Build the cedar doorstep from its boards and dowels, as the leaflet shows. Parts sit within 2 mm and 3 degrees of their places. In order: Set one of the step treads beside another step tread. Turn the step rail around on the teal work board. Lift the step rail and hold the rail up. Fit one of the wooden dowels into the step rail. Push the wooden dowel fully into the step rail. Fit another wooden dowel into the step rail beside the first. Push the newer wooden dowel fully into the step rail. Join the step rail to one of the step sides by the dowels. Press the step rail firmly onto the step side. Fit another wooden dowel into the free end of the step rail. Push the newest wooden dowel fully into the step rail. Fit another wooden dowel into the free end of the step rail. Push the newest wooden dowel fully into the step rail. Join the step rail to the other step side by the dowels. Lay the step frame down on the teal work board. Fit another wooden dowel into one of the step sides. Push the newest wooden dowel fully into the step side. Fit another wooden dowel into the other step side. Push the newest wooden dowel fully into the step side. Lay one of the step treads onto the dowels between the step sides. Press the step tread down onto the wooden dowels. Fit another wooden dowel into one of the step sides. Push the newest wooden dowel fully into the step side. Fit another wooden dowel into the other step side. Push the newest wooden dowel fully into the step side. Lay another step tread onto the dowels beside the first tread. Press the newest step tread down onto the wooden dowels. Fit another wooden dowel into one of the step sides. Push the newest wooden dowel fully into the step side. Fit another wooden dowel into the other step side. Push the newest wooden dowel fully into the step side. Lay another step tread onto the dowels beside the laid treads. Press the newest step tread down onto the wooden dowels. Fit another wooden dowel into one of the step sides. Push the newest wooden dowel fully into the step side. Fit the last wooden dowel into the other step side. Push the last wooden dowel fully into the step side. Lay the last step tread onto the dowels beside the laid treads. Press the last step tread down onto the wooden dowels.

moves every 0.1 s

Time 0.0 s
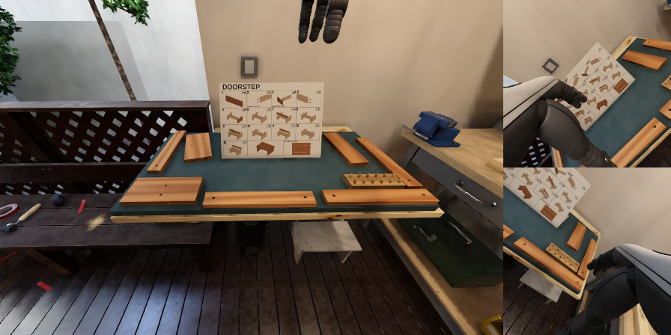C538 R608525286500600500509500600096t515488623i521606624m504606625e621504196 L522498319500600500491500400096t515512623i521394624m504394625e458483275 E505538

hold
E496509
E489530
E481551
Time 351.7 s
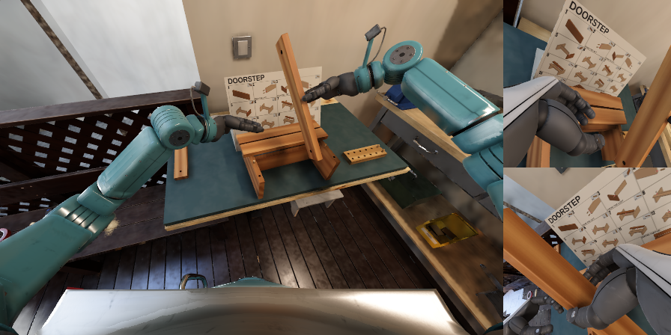C552 R536562361409523465486562578046t515516624i521577625m504578625e607550290 L504575345597523505516451414027t515475625i521433626m504433625e408584281 E500552

R499494496515494484500 L468505493513518517500t500497499i500505499
R498498496515494484500 L471506495513519518500t501489497i500508498m500504499
R498502495516494484500 L475506498514519518500t500499500i500499500m501500500
R498506494516494484500 L482505501514518518500m500499500
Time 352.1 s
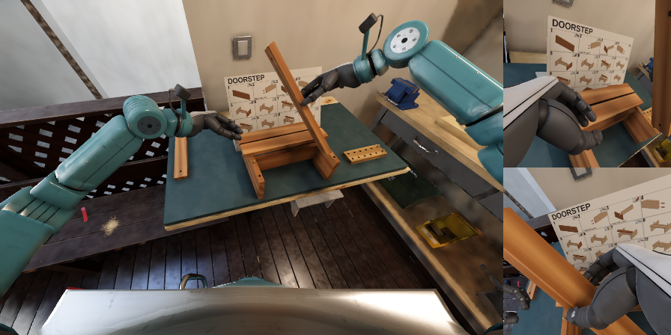C552 R536562359423555467492542590046t515516624i521577625m504578626e608546290 L489578342585551485499474404015t516468623i521439625m504436625e397575280 E500552

R498510494515494484500 L488506505513518518500
R498512494515494484500 L492506508513519517500m500499500
R497514494515494484500 L495506510514519517500
R497516494516494484500 L496506510514518518500
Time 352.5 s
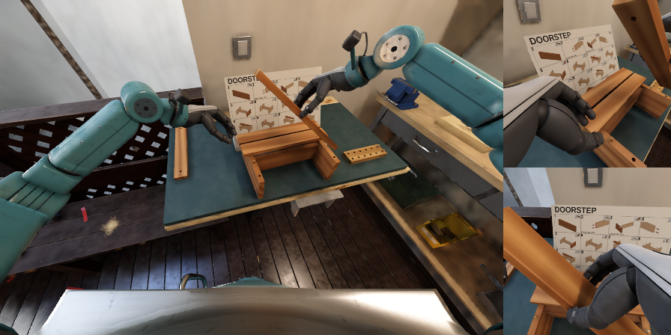C552 R535567357439575475492525596046t515516624i521577625m504578626e610544288 L485581344566571478480488403022t515472624i521435625m504435625e397569285 E500552

R497518494516494485500 L496507509514518518500
R497520493515494485500 L497507509514518517500
R497523493515494484500e503500497 L497507509514518517500
R497526493515495484500 L496508509513518518500
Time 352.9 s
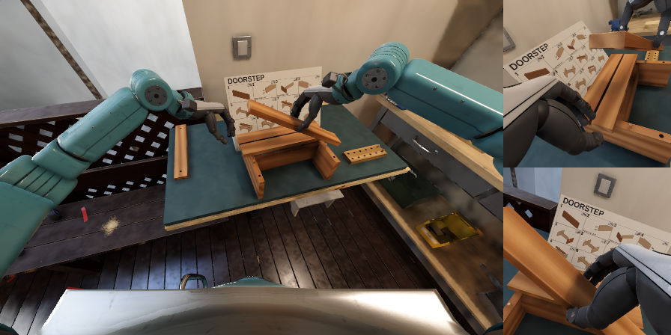C552 R535578354464593492485503599046t515516624i521577625m504577626e612545287 L482586349536592481453500412022t515472624i521435626m504435625e401564290 E500552

R497526494515494484500 L497507509514518518500
R497526494515494485500 L497507508513517516500
R497524494514495486500 L497507507512515514500
R498523494511496488500 L497506505509512512500
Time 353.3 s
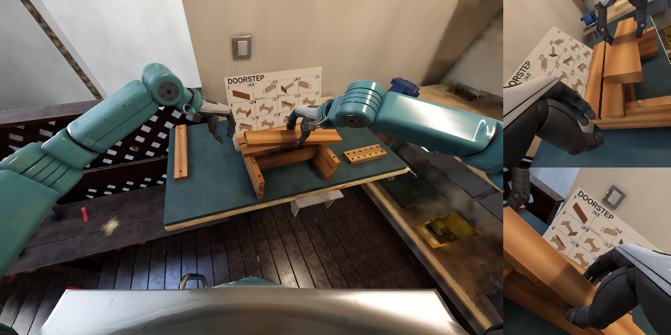C552 R534590352485598511476485596046t515516624i521577625m504577626e611549286 L479589353509599494432502427022t515472624i521435626m504435625e404561294 E500552

R498524496508497491500 L498504504507508509500
R499523498505498495500 L499502502504505505500
R500520499503499498500
R500514500
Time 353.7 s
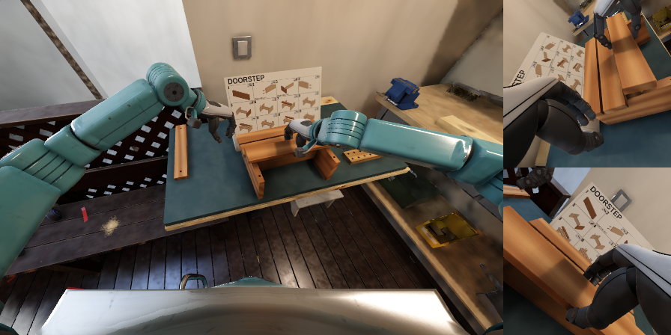C552 R534599352493598520471479594046t515516624i521577625m504577626e610554286 L478590354500600500426500433022t515472624i521435626m504435625e405560295 E500552

R500507500
R500501500
hold
hold
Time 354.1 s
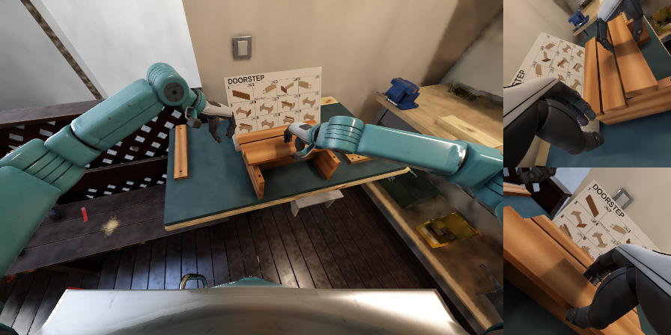C552 R534601352493598520471479593046t515516624i521577625m504577626e610555286 L478590354500600500426500433022t515472624i521435626m504435625e405560295 E500552

R500501500501500498500
R499502500503501497500
R498503500503501497500
R498502501503501498500
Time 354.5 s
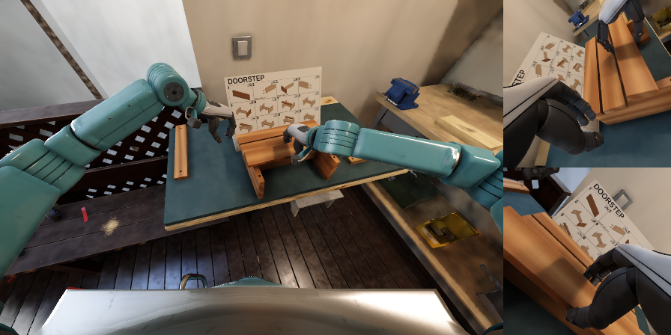C552 R534602352497597523472477593046t515516624i521577625m504577626e609556286 L478590354500600500426500433022t515472624i521435626m504435625e405560295 E500552

hold
R500500500
hold
hold
hold
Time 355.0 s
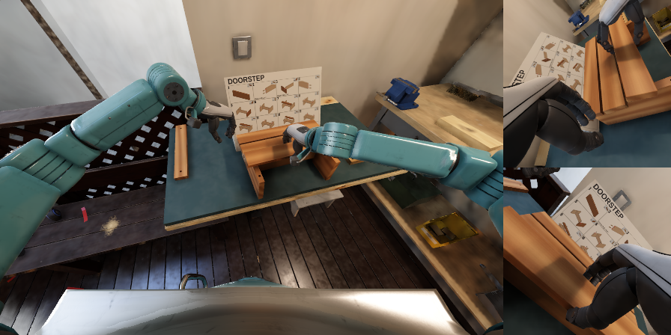C552 R534602352498597524472476593046t515516624i521577625m504577626e609557286 L478590354500600500426500433022t515472624i521435626m504435625e405560295 E500552

R500499500500500499500
R500500500
hold
R500501500500499500500
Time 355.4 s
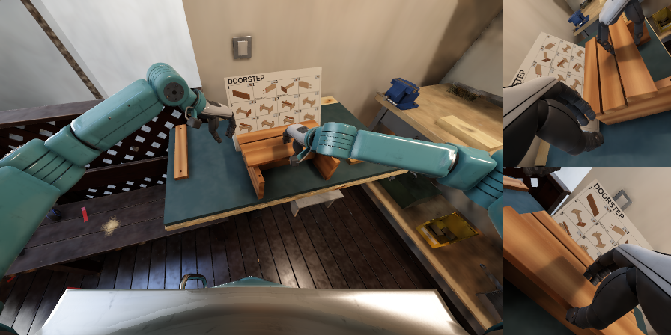C552 R534603352498597524472476593046t515516624i521577625m504577626e609557287 L478590354500600500426500433022t515472624i521435626m504435625e405560295 E500552

R500503500e500497501
R501505499
R500504500
R500504500
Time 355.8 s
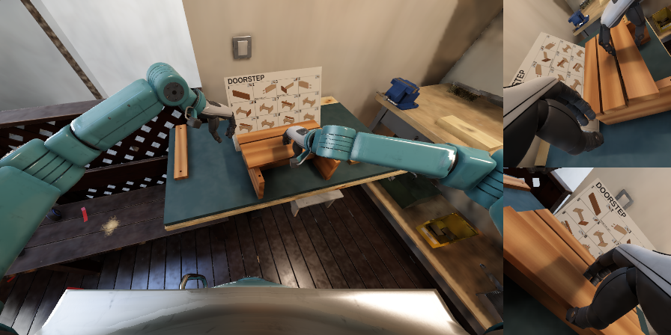C552 R534604352498597524471476593046t515516624i521577625m504577626e609557287 L478590354500600500426500433022t515472624i521435626m504435625e405560295 E500552

R500503500
R500502500
R500501500
hold
Rt501530492m501488496
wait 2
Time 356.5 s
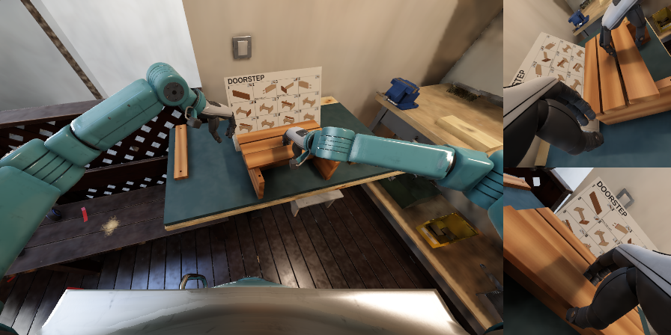C552 R534605352498597524471476593047t515516624i521577625m504578625e609557286 L478590354500600500426500433022t515472624i521435626m504435625e405560295 E500552

Rt500515498i500491499m500494499
Rt500499500i500499500m499500500
Ri500501500m500501500
Rt500499500i500502500m500502500
Rt500499500i500502500m500502500
Rt500498500i500503500m500503500
Rt500493500i500509500m500507500
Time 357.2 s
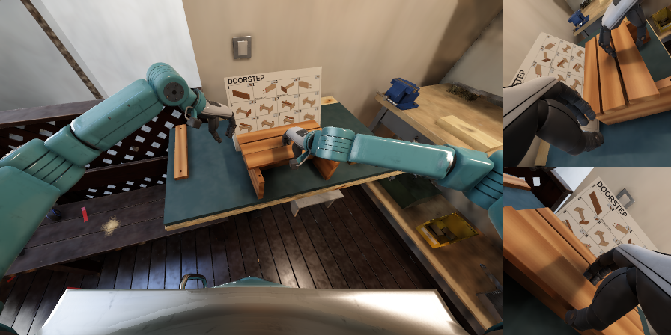C552 R534605352498597524471476593053t515513624i521579625m504581626e609557287 L478590354500600500426500433022t515472624i521435626m504435625e405560295 E500552

Rt500494500i500510500m500505500
Rt500496500i500511500
Ri501511500
Ri501500500
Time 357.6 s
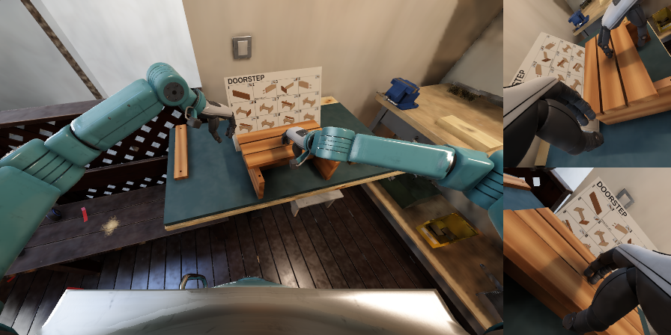C552 R534605352498597524471476593065t515508624i521591625m504585625e609557286 L478590354500600500426500433022t515472624i521435626m504435625e405560295 E500552

R500499500t500501500i500496500
Ri500495500
R500499500
R500499500 L505501498
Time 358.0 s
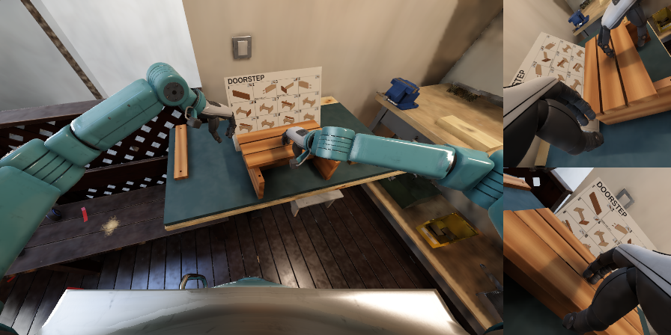C552 R534605352498597524471476593062t515508624i521586625m504585625e609557286 L478590354500600500426500433022t515472624i521435626m504435625e405560295 E500552

R500498500 L513502494
R500494500 L525504489
R500487500 L536506484e518502508
R504484501499499500500t500505500i500495500m500494500 L541507481
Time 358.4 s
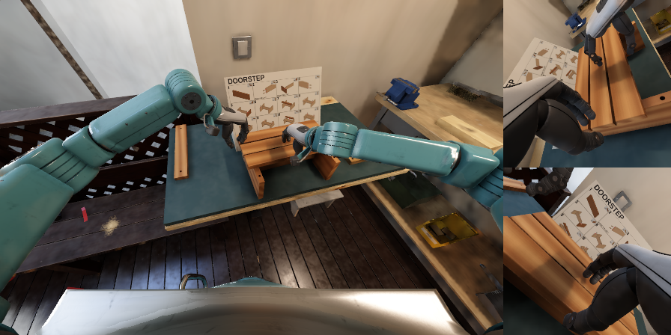C552 R534602352498597524471476593062t515509624i521586625m504585625e609556287 L488592350500600500426500433022t515472624i521435626m504435625e410561297 E500552

R511488503497498499500t500511500i500489500m500489500 L540507482
R521493507496496499500t500511500i500488500m500488500 L533506485500497500500
R532496511494493499500t500511500i500488500m500487500 L522504490500493500500
R542497515492491498500t500510500i500489500m500492500 L511503495500488500500
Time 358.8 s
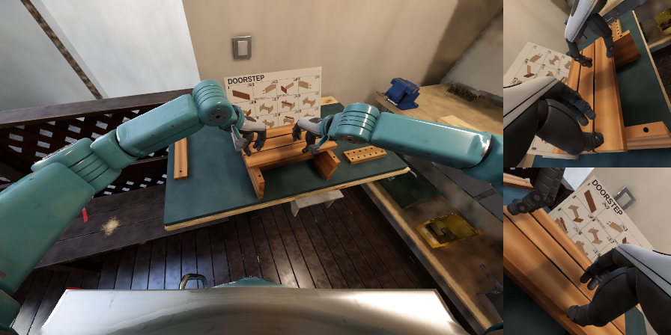C552 R545598355498599517463484592035t515521625i521571626m504571626e614551284 L503595343500600500431500428022t515472624i521435626m504435625e419563300 E500552

R549498517490490498500t500509500i500495500m500494500 L504502498500483500500
R550497518490490498500t500503500i500496500m500496500 L501502500500479500500
R545497516492491499500m500499500 L500503500500475500500
R535498512494492499500t500506498i500493499m500497499 L500503500500473500500
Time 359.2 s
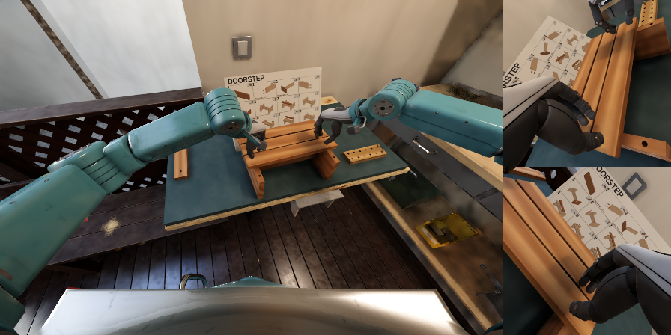C552 R565597362499600504451496587025t515526625i521566626m504566626e618545280 L503596343500600500458500409022t515472624i521435626m504435625e423565300 E500552

R524498508495494499500t500502500i500499500m500499500 L500503500500472500500
R514499505t500506499i500496499m500497499e499494502 L500503500500474500500
Rt500499500i500502500m500501500e499497502 L500502500500477500500
R501500500t500499500m500501500 L500501500500481501500
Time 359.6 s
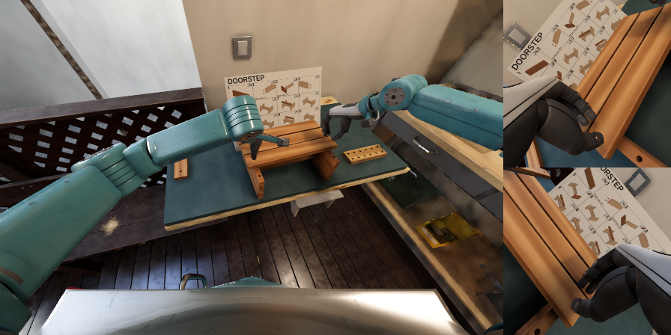C552 R570597364500600500447500585019t515530624i521563625m504565625e618544281 L503597343500600500494500400022t515472624i521435626m504435625e431567301 E500552

L500501500501487501500
L500501500501493500500
L499501500500497500500
hold
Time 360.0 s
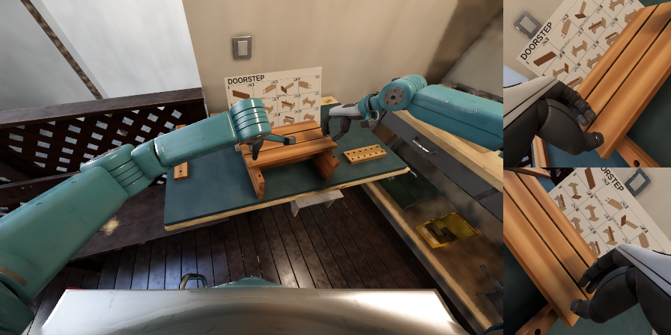C552 R570597364500600500447500585022t515529624i521565625m504565625e618544281 L503597343500600500504500400022t515472624i521435626m504435625e435567301 E500552

hold
hold
R500506500 L501505500
R501512501 L500511501
R501513501 L500512501
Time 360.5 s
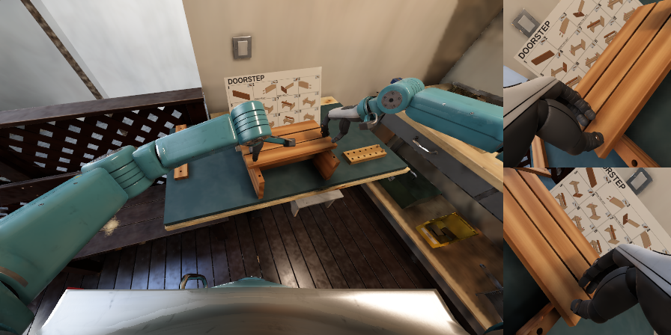C552 R570599364500600500447500585022t515529624i521565625m504565625e618545281 L503599343500600500504500400022t515472624i521435626m504435625e435569300 E500552

R500510501 L499511500e498502499
R500510500 L500510500
R500510500 L500509500
R500512500 L500512500
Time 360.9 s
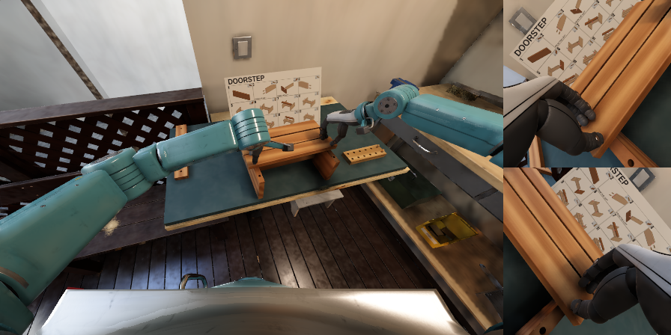C551 R570602365500600501447499585022t515529624i521565625m504565625e617546281 L503602344500600501504501400022t515472624i521434626m504435625e434569300 E500552

R500516500 L500515501
R500519500t500499501 L500518501i500501500
R501520500i500501501 L499519501
R501521500t501503500i500499500m500499500 L499520501i501501500
